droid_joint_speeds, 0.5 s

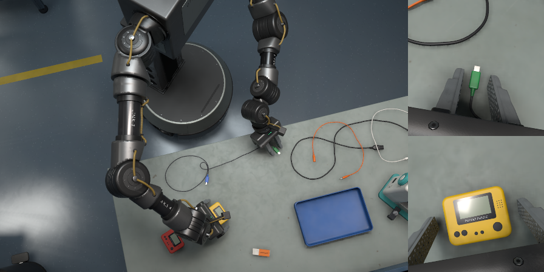R joints 91 64 -123 72 -44 30 -142, 518 -535 18, 16 39 -91, 92 -39 0, 104. L joints 50 -18 -72 60 -21 -69 -99, 583 -212 16, 63 -18 -75, -28 -96 0, 32. Torso joints 743. Camera 495 -575 1436, -12 18 -98, 86 52 0

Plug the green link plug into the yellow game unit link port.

[0.00, 0.00, 0.00, 0.00, 0.00, 0.00, 0.00, 0.68, 0.00, 0.00, 0.00, 0.00, 0.00, 0.00, 0.00, 1.00, 0.000]
